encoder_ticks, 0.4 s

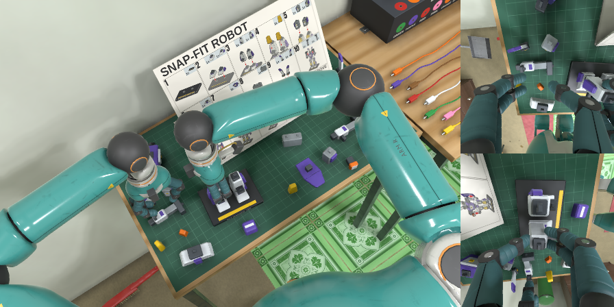R joints 127 33 -77 93 -78 90 79, 444 64 82, -3 0 -100, -99 -15 3, 20, tips 0 -18 143, 12 19 146, -12 19 146. L joints 126 77 -83 119 -75 87 -16, 448 190 95, 0 3 -100, 9 -100 -3, 34, tips 0 26 145, 12 -25 147, -12 -25 147. Torso joints 353. Base. Camera 64 62 898, 48 -6 -88, -34 -93 -12
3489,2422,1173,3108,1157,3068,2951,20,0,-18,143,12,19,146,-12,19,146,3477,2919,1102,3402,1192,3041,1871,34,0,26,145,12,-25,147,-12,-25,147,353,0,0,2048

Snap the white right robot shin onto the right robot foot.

3490,2421,1172,3107,1159,3070,2950,25,0,-21,144,12,22,146,-12,22,146,3477,2920,1103,3402,1193,3041,1871,22,0,21,145,12,-21,146,-12,-20,146,353,0,0,2048
